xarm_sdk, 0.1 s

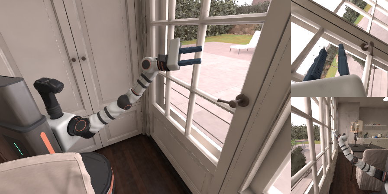R 187 -708 1084, -15 -97 19, -69 -4 -72, 40. Camera -361 -701 1211, 82 31 -48, 34 -94 -4
arm.set_servo_cartesian([187.4, -708.2, 1084.4, -75.4, -41.7, 161.6])
arm.set_gripper_position(358)

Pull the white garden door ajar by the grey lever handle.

arm.set_servo_cartesian([178.5, -725.5, 1044.8, -83.3, -37.3, 170.7])
